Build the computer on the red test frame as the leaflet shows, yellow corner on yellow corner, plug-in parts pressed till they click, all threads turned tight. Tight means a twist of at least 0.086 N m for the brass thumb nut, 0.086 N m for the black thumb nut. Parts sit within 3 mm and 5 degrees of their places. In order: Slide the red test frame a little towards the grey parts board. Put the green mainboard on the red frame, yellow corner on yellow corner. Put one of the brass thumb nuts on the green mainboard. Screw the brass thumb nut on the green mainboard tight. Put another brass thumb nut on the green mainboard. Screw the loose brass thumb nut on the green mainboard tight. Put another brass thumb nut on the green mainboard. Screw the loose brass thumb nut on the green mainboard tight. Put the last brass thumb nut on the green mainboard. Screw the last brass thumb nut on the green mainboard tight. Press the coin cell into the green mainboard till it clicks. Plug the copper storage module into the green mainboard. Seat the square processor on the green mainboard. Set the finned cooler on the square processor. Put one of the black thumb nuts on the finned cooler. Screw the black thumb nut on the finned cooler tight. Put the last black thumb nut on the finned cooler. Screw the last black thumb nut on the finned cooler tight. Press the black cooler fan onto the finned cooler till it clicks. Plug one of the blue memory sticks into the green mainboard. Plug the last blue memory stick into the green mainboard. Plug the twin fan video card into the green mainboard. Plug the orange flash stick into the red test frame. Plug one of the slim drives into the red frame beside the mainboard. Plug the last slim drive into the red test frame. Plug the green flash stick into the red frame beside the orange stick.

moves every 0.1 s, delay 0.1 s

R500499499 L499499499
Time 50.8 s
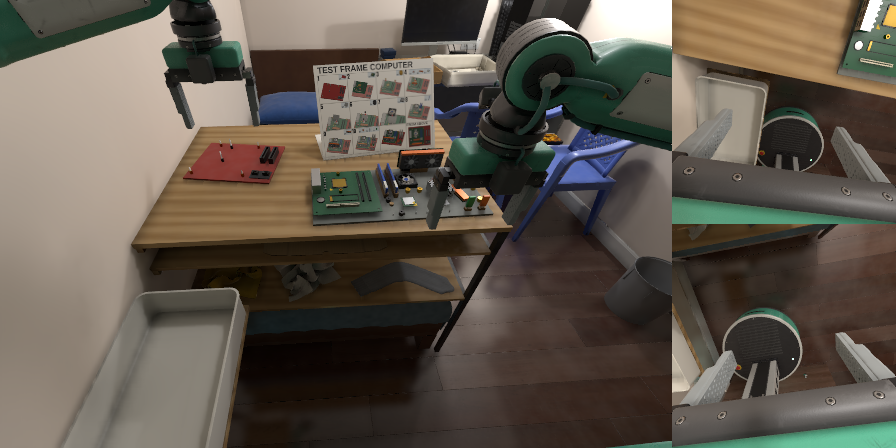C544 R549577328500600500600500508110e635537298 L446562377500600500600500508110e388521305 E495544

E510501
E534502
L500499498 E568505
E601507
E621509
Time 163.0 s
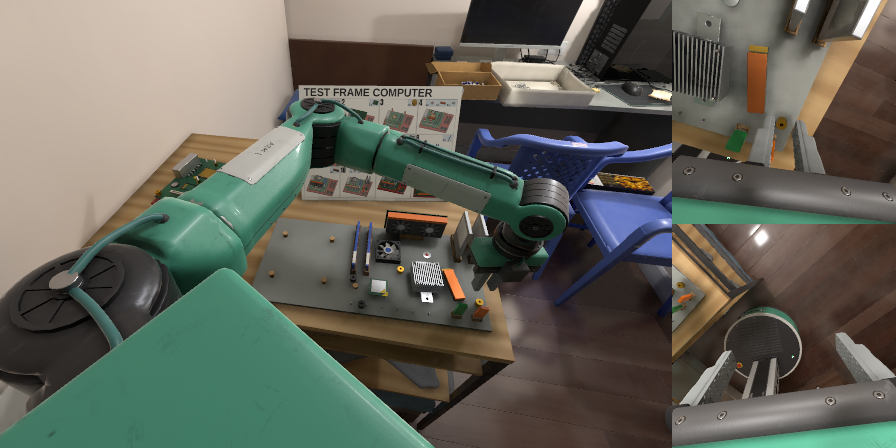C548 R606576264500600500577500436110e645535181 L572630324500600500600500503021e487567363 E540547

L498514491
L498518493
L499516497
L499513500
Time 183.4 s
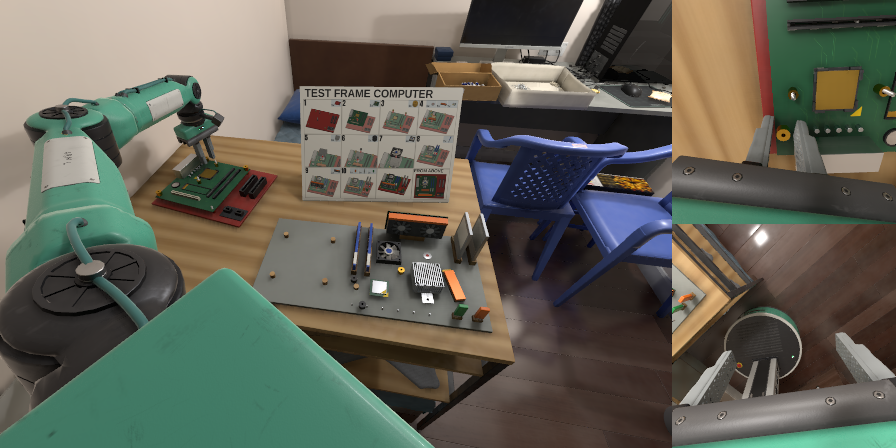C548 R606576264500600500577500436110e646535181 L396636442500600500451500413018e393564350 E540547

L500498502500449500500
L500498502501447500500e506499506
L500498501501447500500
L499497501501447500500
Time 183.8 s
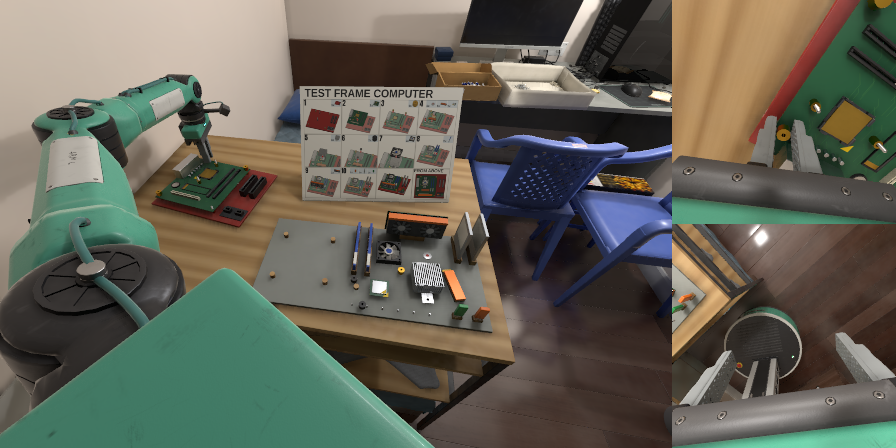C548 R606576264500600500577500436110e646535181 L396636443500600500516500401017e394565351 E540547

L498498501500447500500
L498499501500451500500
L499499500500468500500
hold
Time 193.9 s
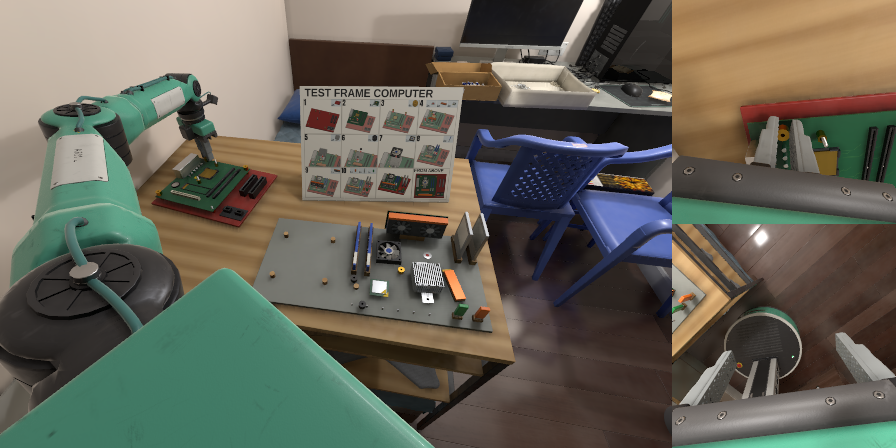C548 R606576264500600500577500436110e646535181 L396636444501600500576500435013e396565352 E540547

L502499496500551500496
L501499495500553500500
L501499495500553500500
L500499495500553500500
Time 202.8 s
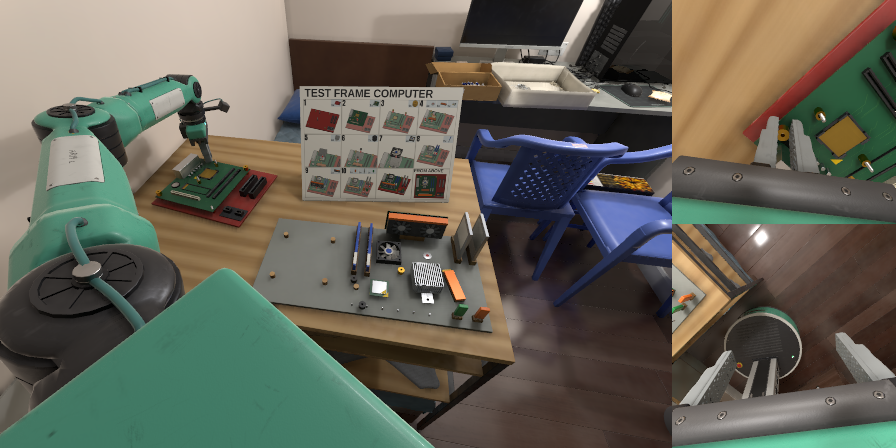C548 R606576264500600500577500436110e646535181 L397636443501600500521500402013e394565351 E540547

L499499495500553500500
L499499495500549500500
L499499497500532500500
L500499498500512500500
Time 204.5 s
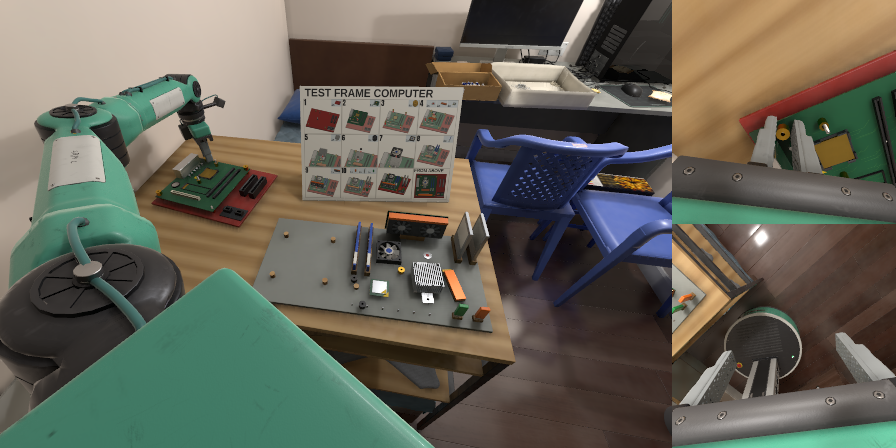C548 R606576264500600500577500436110e646535181 L396636444501600500567499426017e395565352 E540547

hold
L499498498500498500500
hold
L501499499500500500493
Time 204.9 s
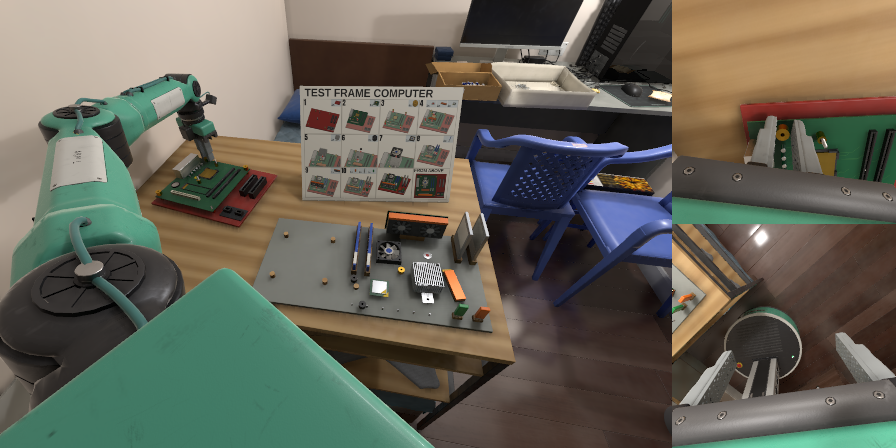C548 R606576264500600500577500436110e646535181 L396636444501600500585499447017e396565352 E540547

L501499499500502500500
L501498499501507500500
L501498498501524500500e499498500
L502498497500542500496
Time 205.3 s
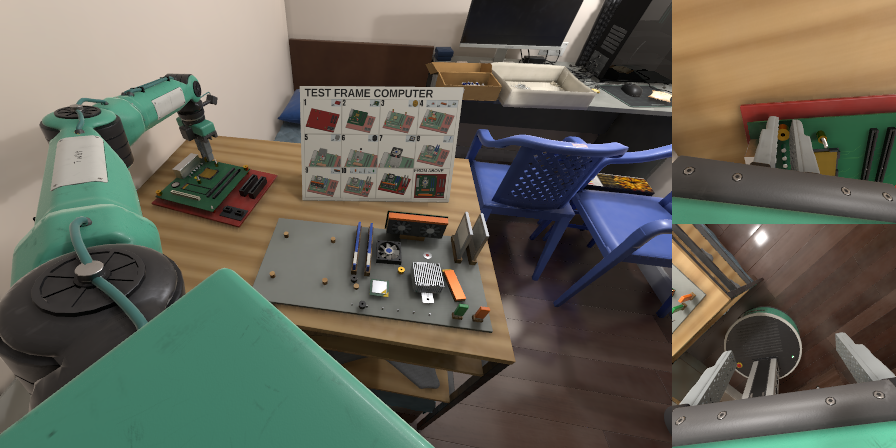C548 R606576264500600500577500436110e646535181 L396636444500600500583500444013e396565352 E540547

L502498496500551500500
L502498496500553500500
L501498496500553500500
L501498495500553500500e498497499
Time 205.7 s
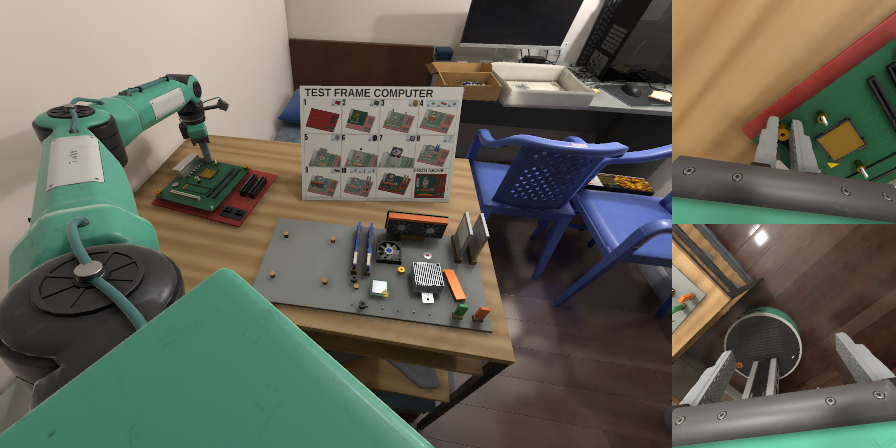C548 R606576264500600500577500436110e646535181 L396636443500600500530500405013e394565351 E540547

L500498495500553500500
L500498496500550500500
L500498497500532500500
L500498498500513500500
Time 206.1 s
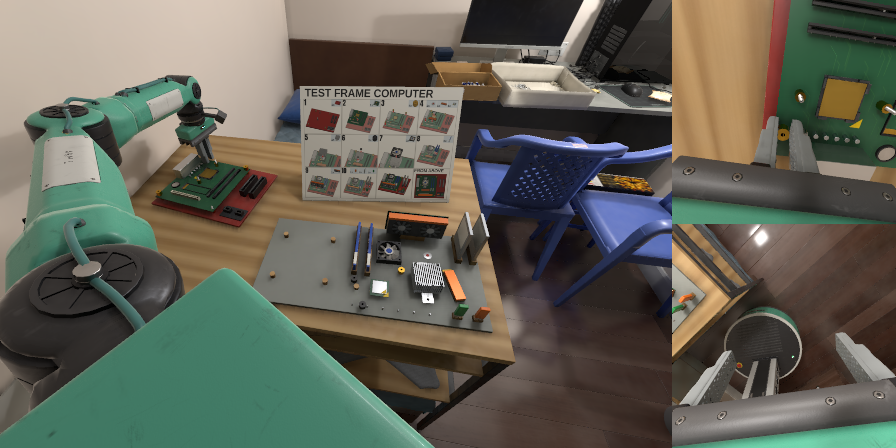C548 R606576264500600500577500436110e646535181 L396636442500600500457500410013e393564350 E540547

L500498499500494500500
hold
hold
hold
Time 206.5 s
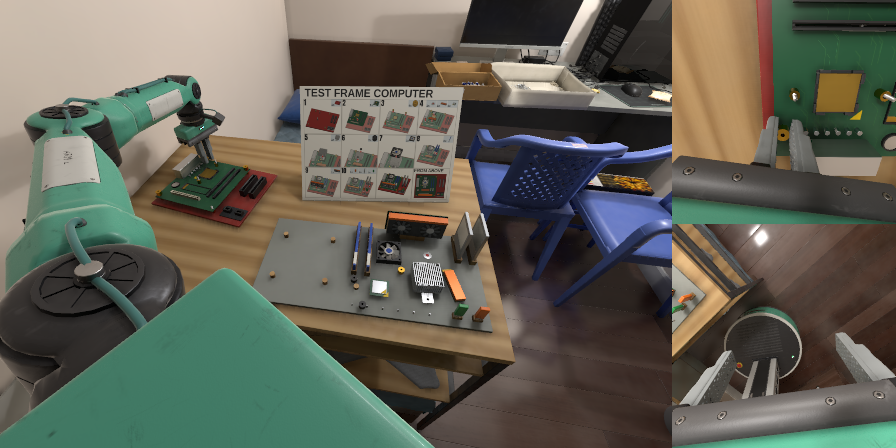C548 R606576264500600500577500436110e646535181 L396636442501600500454500411013e393564350 E540547

hold
L500498499501499500510
L500498499501499500504
L500498499500500500500
hold
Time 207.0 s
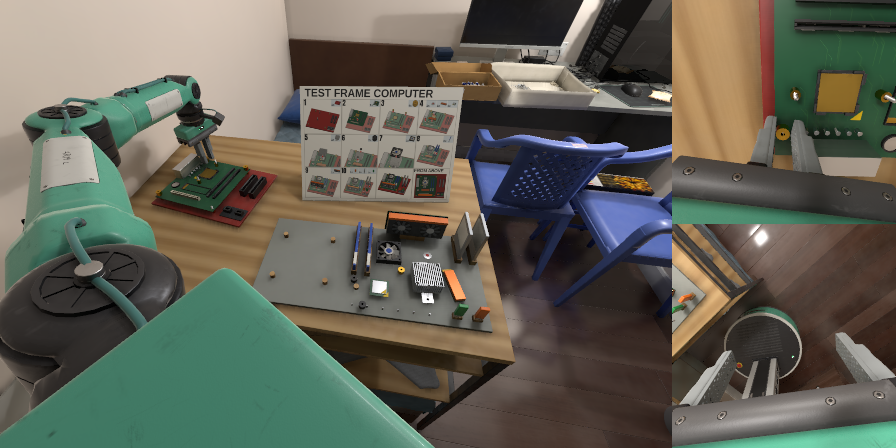C548 R606576264500600500577500436110e646535181 L396636442501600501454501411017e392564350 E540547

L501499499500490500500
L501499500500468500500
L501498501500452500500
L500498502500447500500
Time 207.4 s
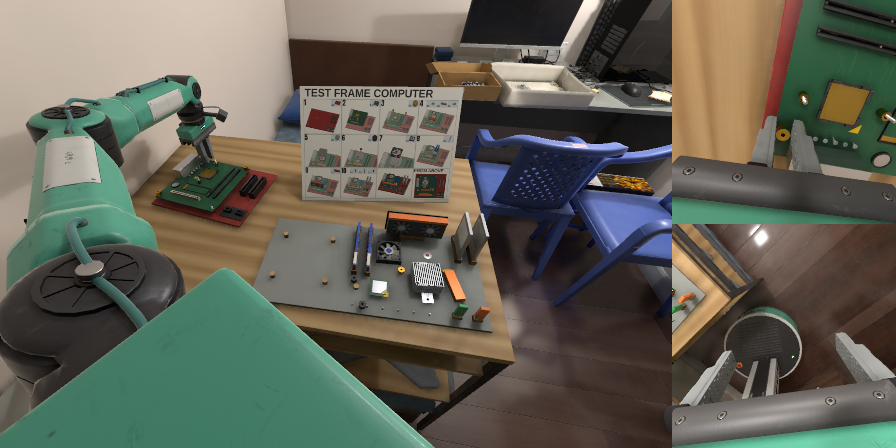C548 R606576264500600500577500436110e646535181 L397636443501600500482500402017e393565350 E540547

L500499501501457500500
L500499500500477500500
L500498498500493500500
hold
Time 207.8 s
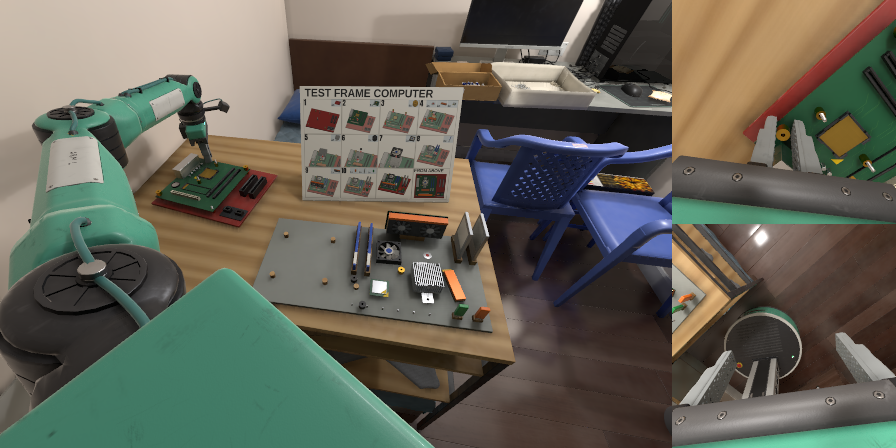C548 R606576264500600500577500436110e646535181 L396636444501600500531500405017e394565351 E540547

hold
L500499499500501500483
L500499499500503500500
L501498498500507500500
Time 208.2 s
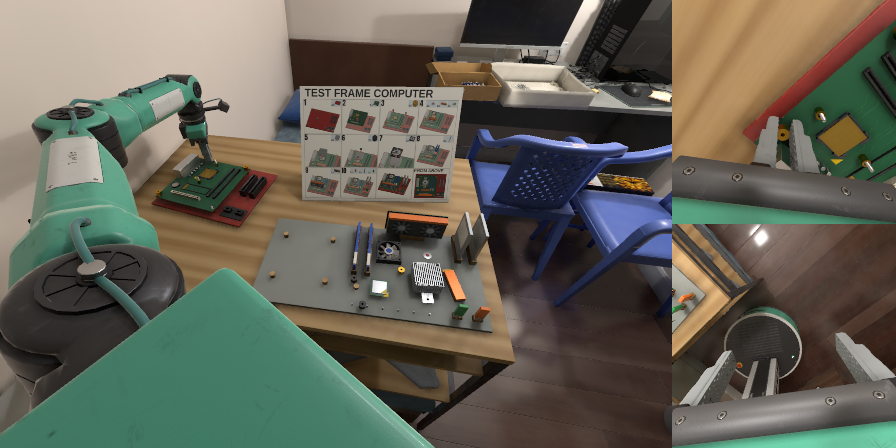C548 R606576264500600500577500436110e646535181 L396636444501600500530500405013e394565351 E540547

L501498498500512500500
L501498498500514500500
L500498498500514500500
L500498498500514500500
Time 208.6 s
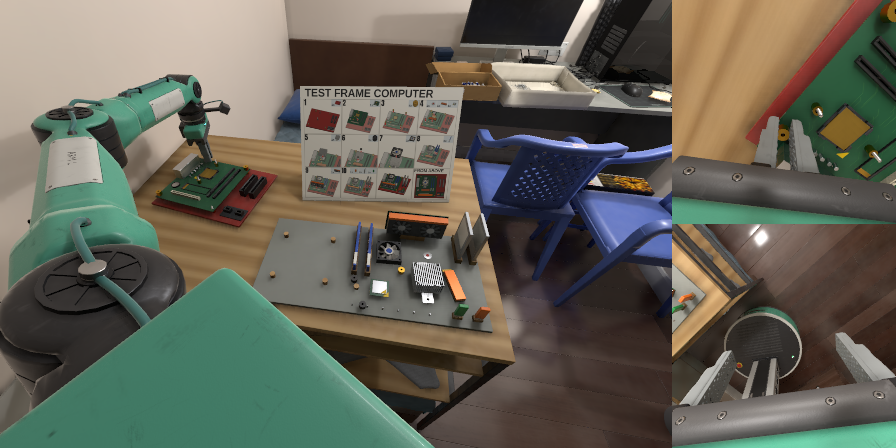C548 R606576264500600500577500436110e646535181 L397636443501600500512500401013e394565351 E540547

L500498497500515500500
L500498497500515500500
L500498498500513500500e502497501
L500498498500509500500
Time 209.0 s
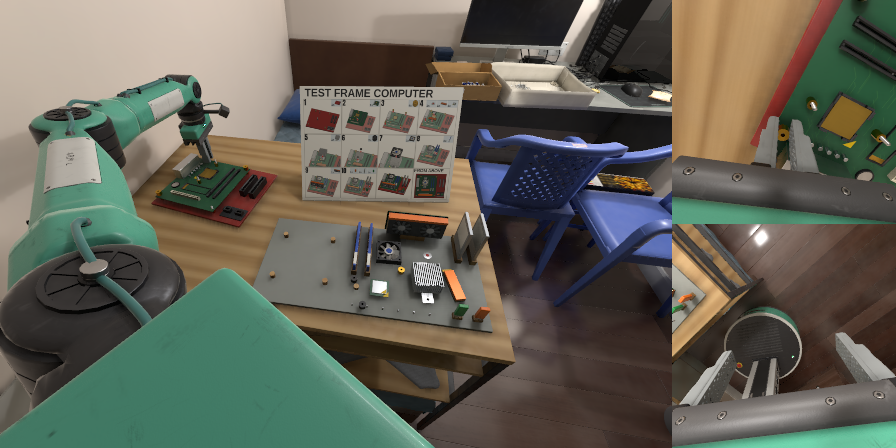C548 R606576264500600500577500436110e646535181 L397636443501600500493500400013e394565350 E540547

hold
hold
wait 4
L499498498
hold
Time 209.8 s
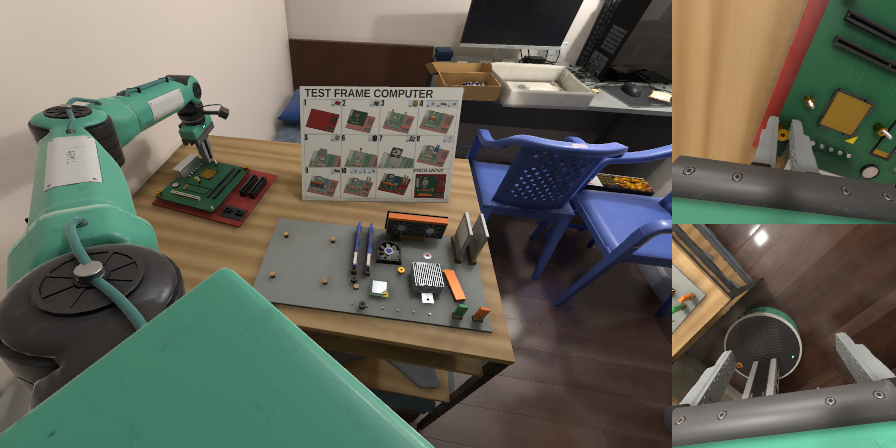C548 R606576264500600500577500436110e646535181 L396636443501600500489500401013e394564350 E540547

hold
L499498498501506500500
L499498498501513500500
L499498497500516501500
L499498497500515501500
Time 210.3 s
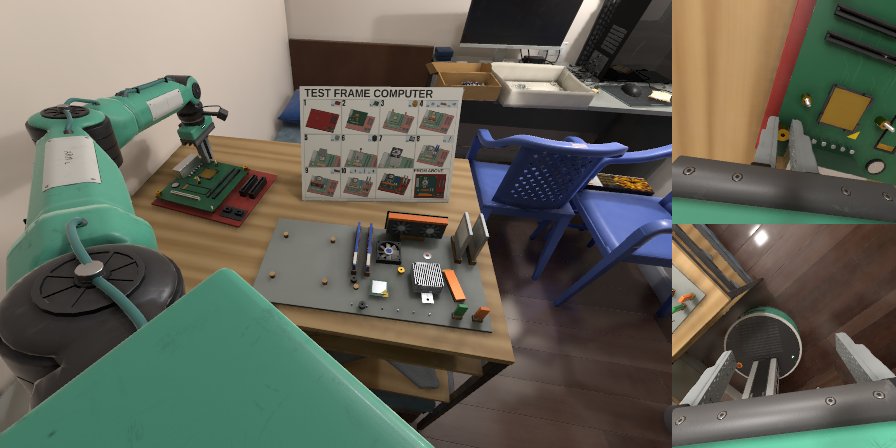C548 R606576264500600500577500436110e646535181 L396636443501600500478501402013e393564350 E540547

L499498497500515500500
L499498497500514500500
L499498498500509500500
hold
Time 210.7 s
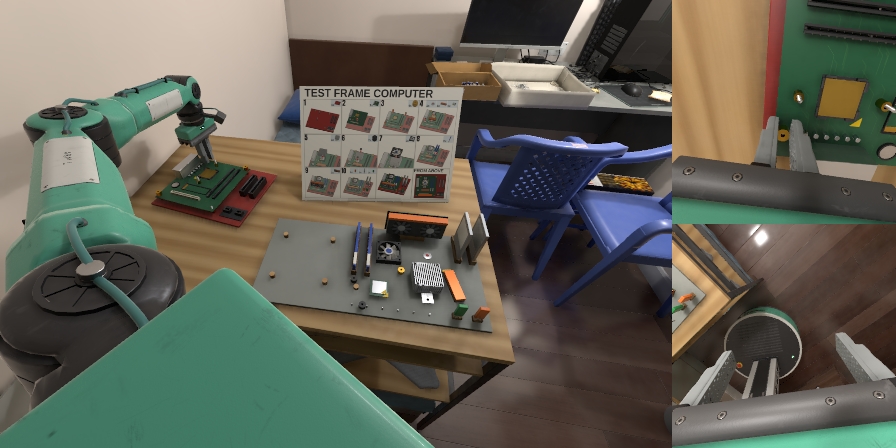C548 R606576264500600500577500436110e646535181 L396636442501600500461501408013e392564350 E540547

hold
L499498498500501501510
L499498498500501501508
hold
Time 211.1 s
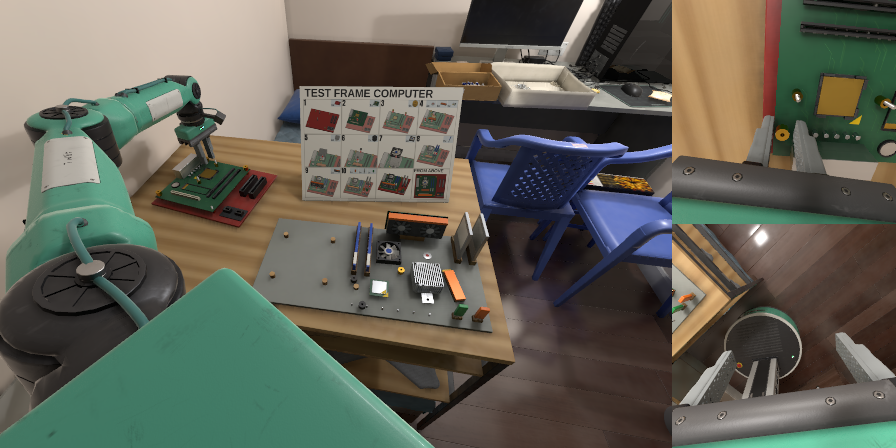C548 R606576264500600500577500436110e646535181 L396636442500600500459500409023e393564350 E540547

hold
hold
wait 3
L501499499
hold
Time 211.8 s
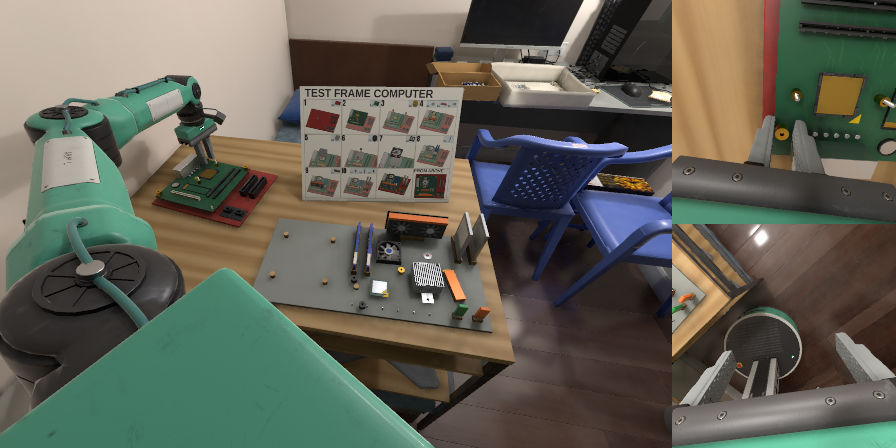C548 R606576264500600500577500436110e646535181 L396636442500600500459500409021e393564350 E540547

hold
hold
L500490499
L501481498
L506479493501499500500
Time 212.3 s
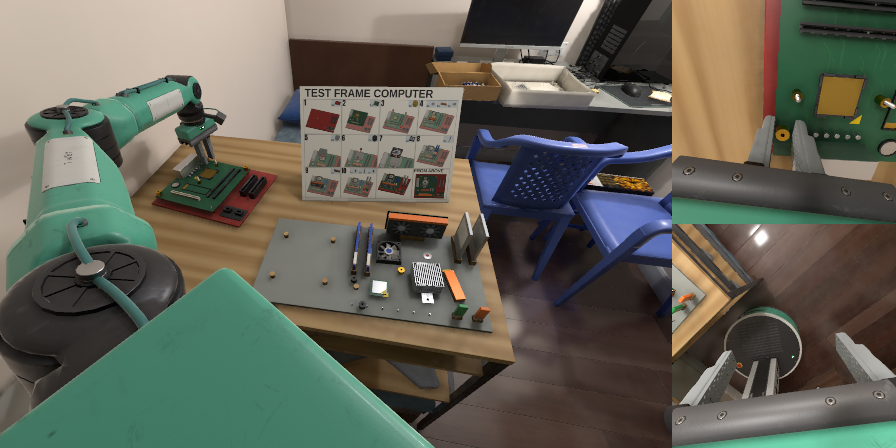C548 R606576264500600500577500436110e646535181 L396635442500600500459500409021e393564350 E540547

L515482487501497500500
L527486478500494500500
L538489471500492499500
L546491465500491499500
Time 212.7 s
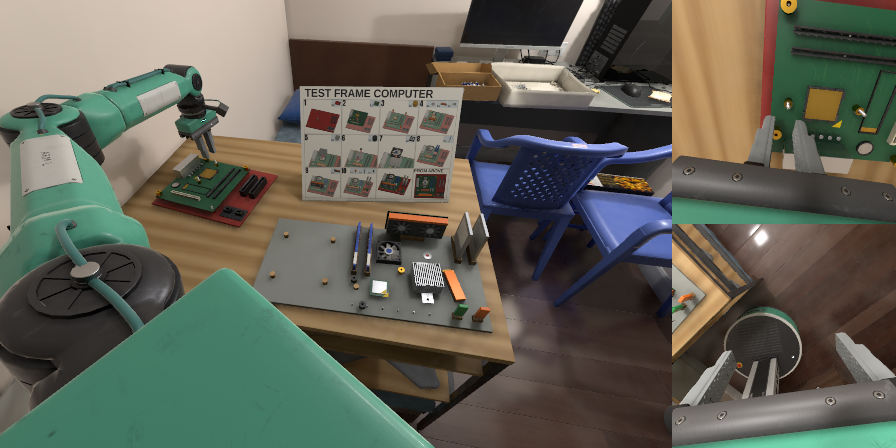C548 R606576264500600500577500436110e646535181 L402628438500600501463501407021e387561345 E540547

L550492462500490499500
L552494460499489500500
L552496460499489500500
L553497461499490499500
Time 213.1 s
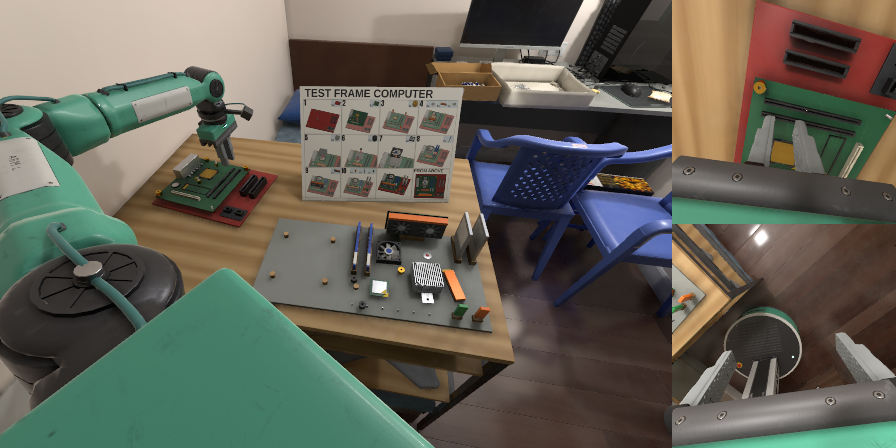C548 R606576264500600500577500436110e646535181 L422625423500600501477501403021e380559339 E540547

L552496461500490499500
L552497460500489499500
L552498460499489499500
L552498461499489499500
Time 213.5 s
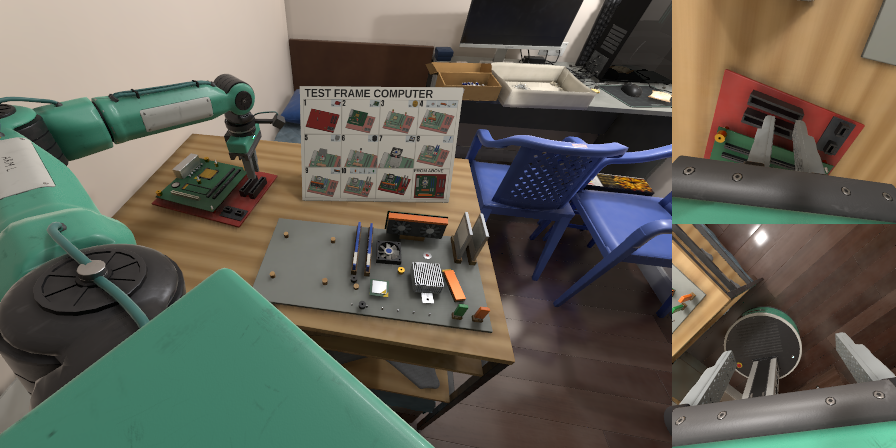C548 R606576264500600500577500436110e646535181 L444624407500600502492502400021e380559339 E540547

L552498461499490500500
Re500500500 L553499461499490500500e518504517
L552499461500490499500e521503519
L552498461500489499500
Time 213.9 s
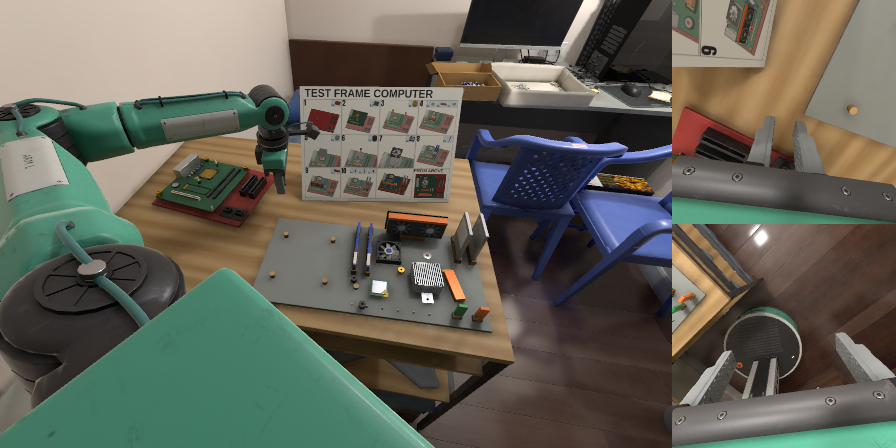C548 R606576264500600500577500436110e646535181 L465624391500600501507501400021e385561344 E540547

L551500460499489500500
L551500461499490500500
L551501462500490500500
L551501461500490499500
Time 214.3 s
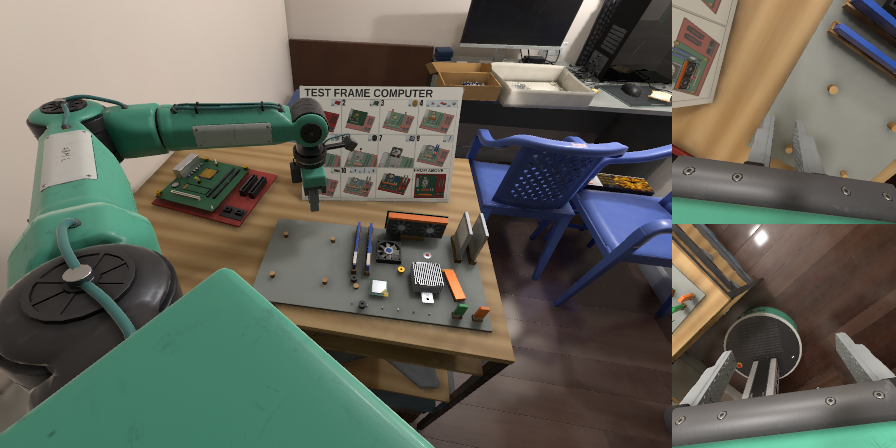C548 R606576264500600500577500436110e646535181 L487624375500600501522501402021e396563353 E540547

L551501461500489499500e548506524
L551501461500489500500e551507523
L551502461500490500500e556510520
L550504461500490499500e557512516
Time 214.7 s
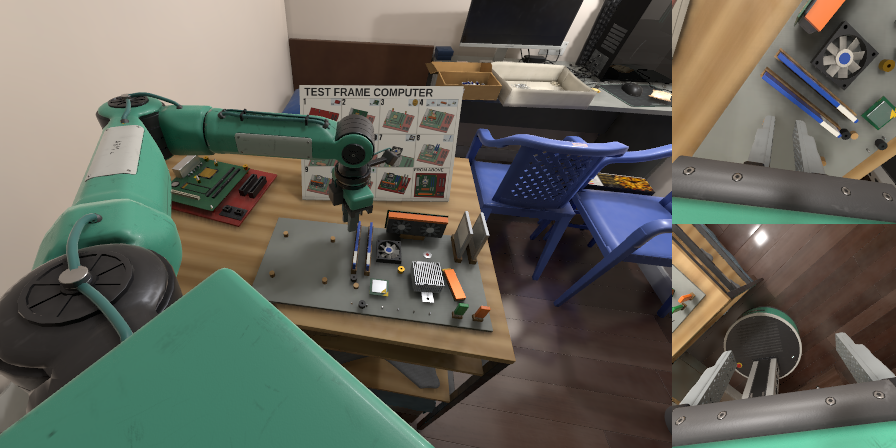C548 R606575264500600500577500436110e646534181 L508624360500600501537501407021e415566363 E540547

L548505463500490499500e558510513
L541505469500491500500
L533505475499493500500
L519508484499496499500
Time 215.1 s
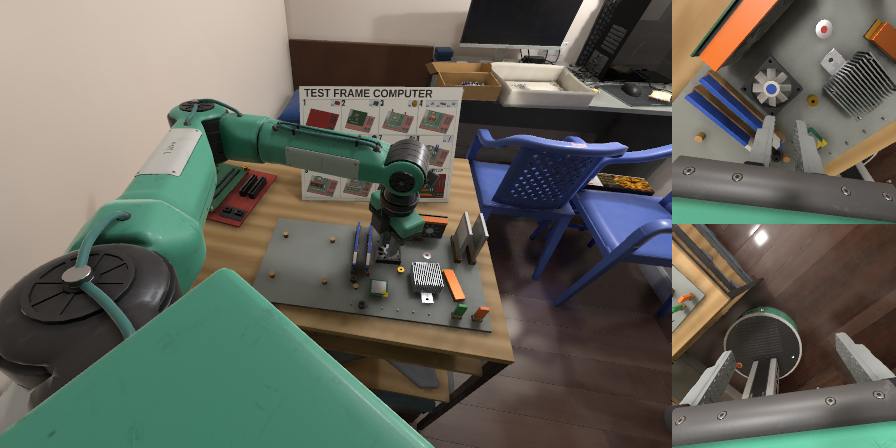C548 R606576264500600500577500436110e645535181 L528627345499600501549501413021e438571369 E540547

L508510492500498499500
L502508497
hold
hold
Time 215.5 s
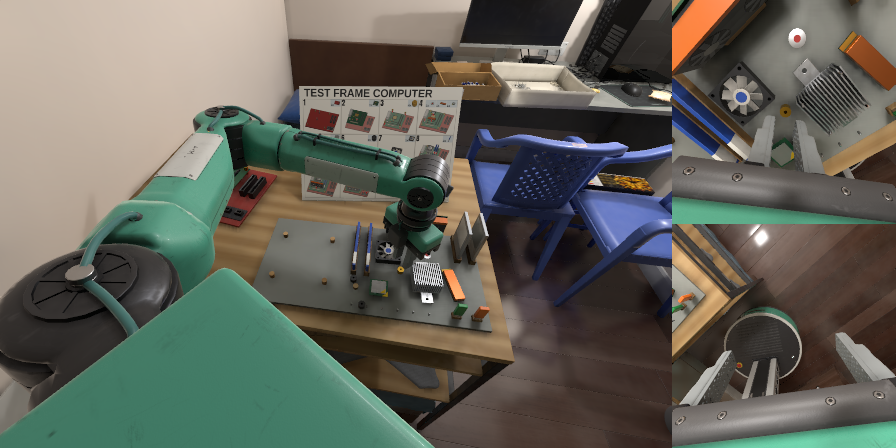C548 R606576264500600500577500436110e645535181 L534630340500600501553501415021e445574369 E540547

hold
hold
L498499500
L497499501
hold
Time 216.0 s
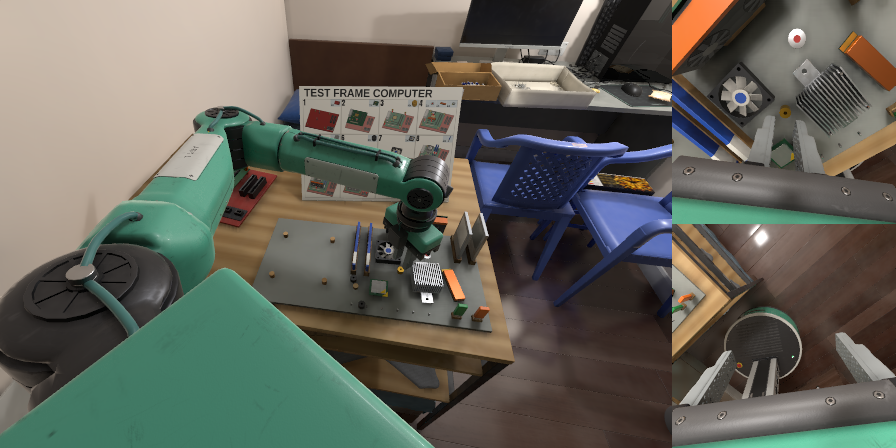C548 R606576264500600500577500436110e645535181 L533631341500600501553500415021e445574369 E540547

hold
hold
L499507497
L499514495
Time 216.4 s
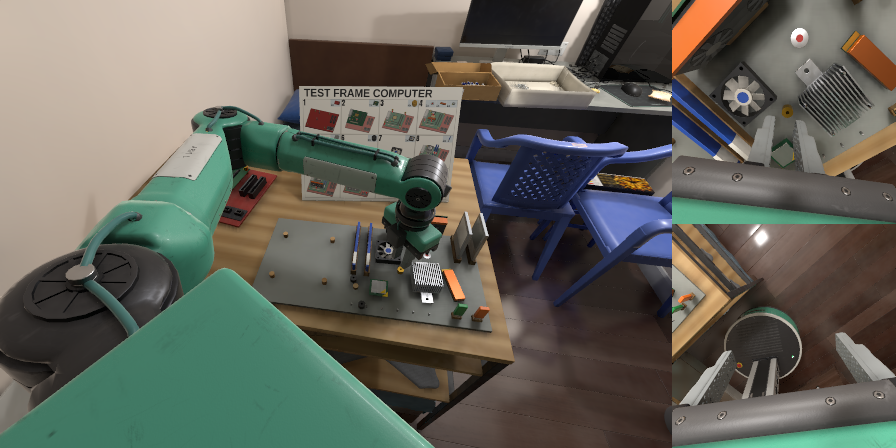C548 R606576264500600500577500436110e645535181 L533631341500600501553500415021e444574369 E540547

L499516496
L499515499
L499512500
L499508499
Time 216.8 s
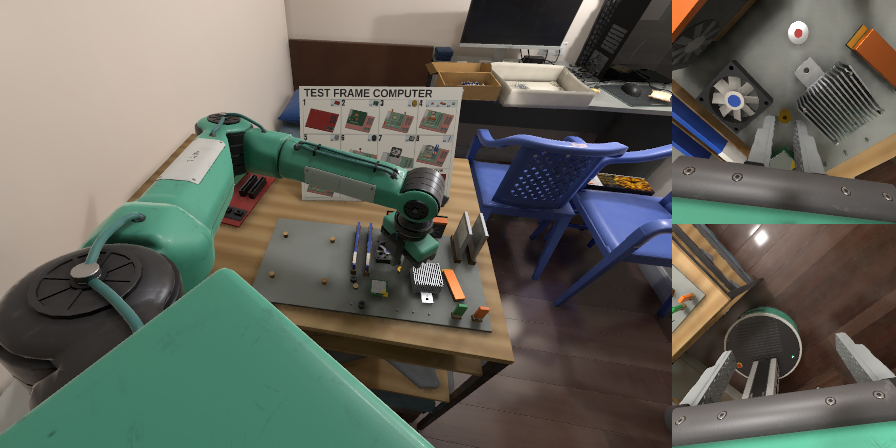C548 R606576264500600500577500436110e645535181 L533637340500600500553500415021e444577368 E540547

L499505499
hold
L500501500
hold
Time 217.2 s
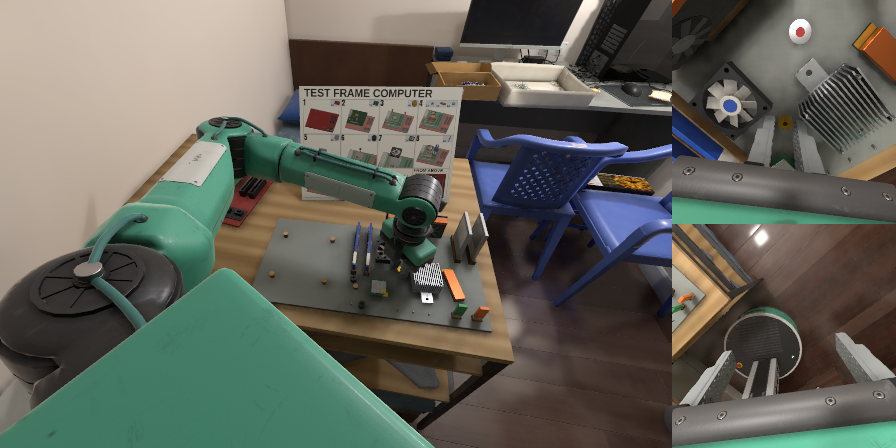C548 R606576264500600500577500436110e645535181 L533640340500600500553500415021e444578368 E540547

hold
L499499499
L499499499499500500479
hold
hold
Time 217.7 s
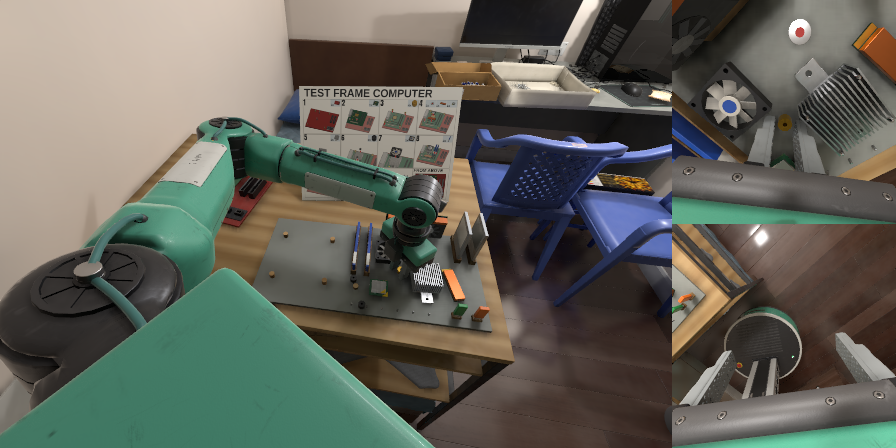C548 R606576264500600500577500436110e645535181 L533640340500600500553500415015e444578368 E540547

hold
hold
hold
L499488499
L498478500
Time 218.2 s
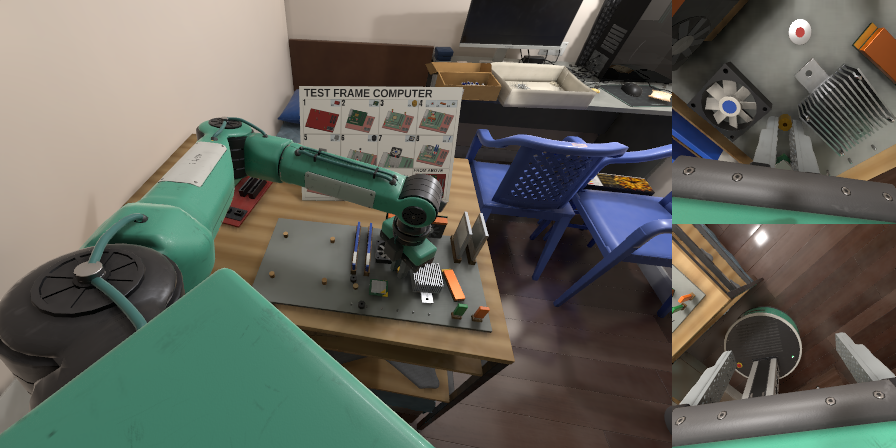C548 R606576264500600500577500436110e645535181 L533640340500600499553500415014e444578368 E540547

L490473503501495500500e491485502
L479475508500487500500
L463479515500477500500
L448484521500468500500
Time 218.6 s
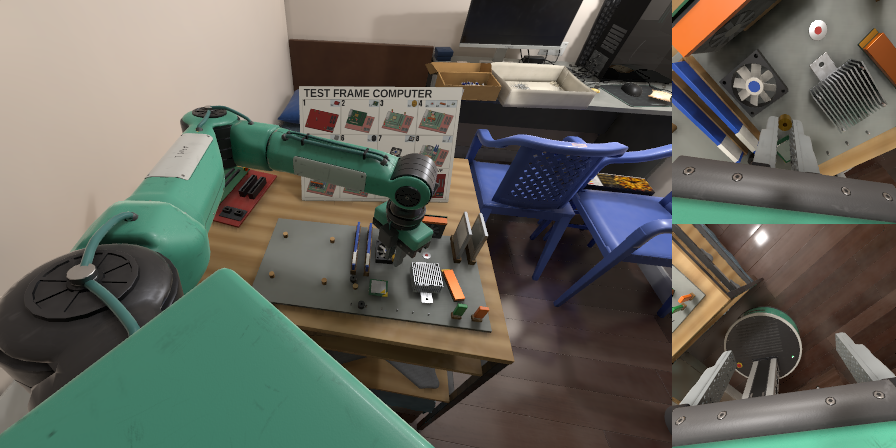C548 R606576264500600500577500436110e645535181 L525629343500600500567500426014e434572368 E540547

L439488524500463500500
L437492525500462500500
L437495525500461500500
L437496525500461500500
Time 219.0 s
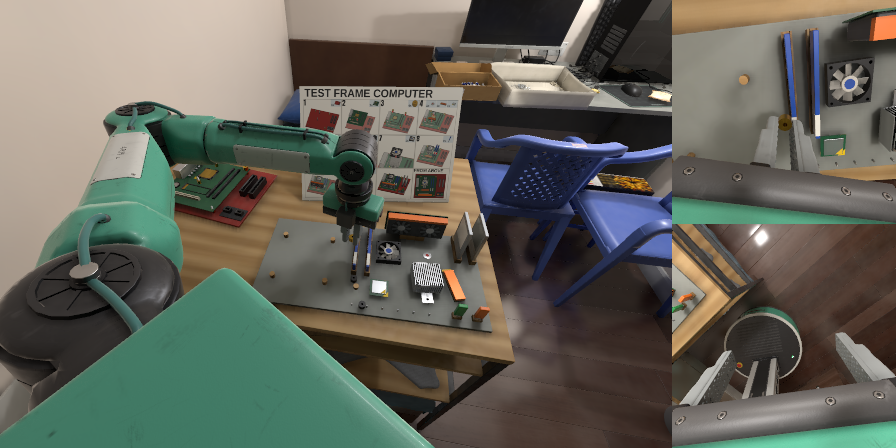C548 R606576264500600500577500436110e646535181 L503625352501600500594499465014e413569362 E540547

L437497525500461500500
L436498525500461501500
L437498526500461501500
L437500525500461500500
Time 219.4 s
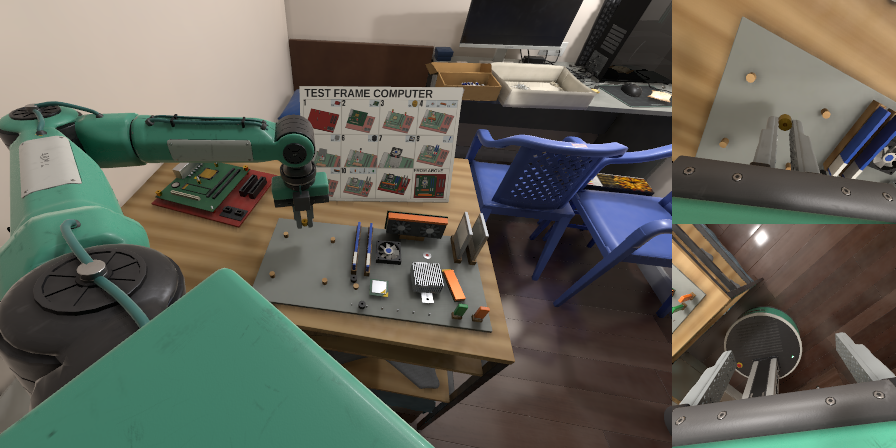C548 R606576264500600500577500436110e646535181 L476625363501600500598499521014e388562346 E540547

L437500525500461500500
L437501525500461500500e470487464
L437501525501461501500e476489466
L438502525501461500500e480491469
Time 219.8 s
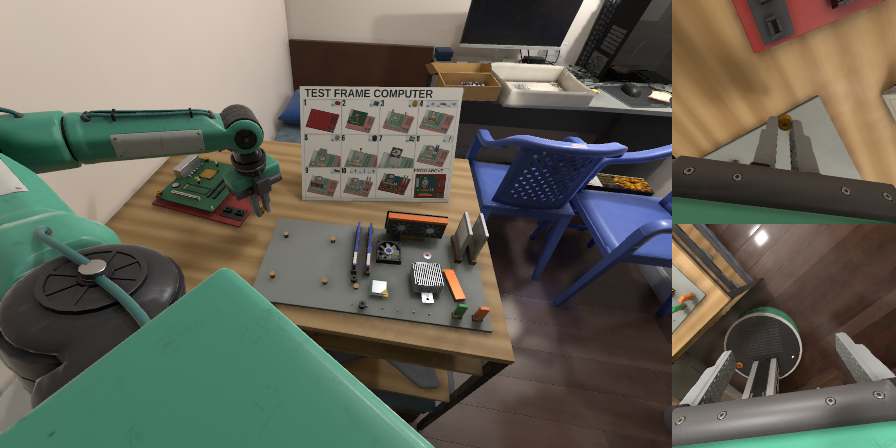C547 R606576264500600500577500436110e646535182 L450625374501600500570499571014e372555329 E540547

L438503525501462500500e484492473
L440503524500463500500
L448503520500468501500
L458504516500474501500
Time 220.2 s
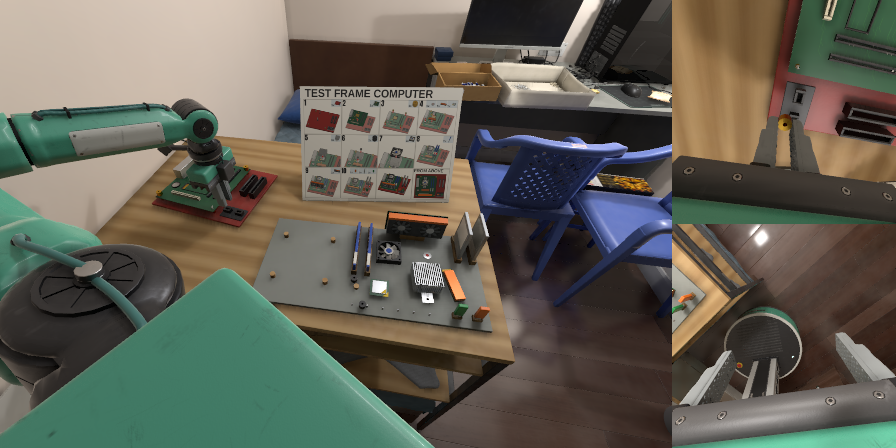C547 R606576264500600500577500436110e646535182 L425627385501600500523500597014e365551317 E540547

L475507509501484501500
L488510504501493501500
L497507500
hold
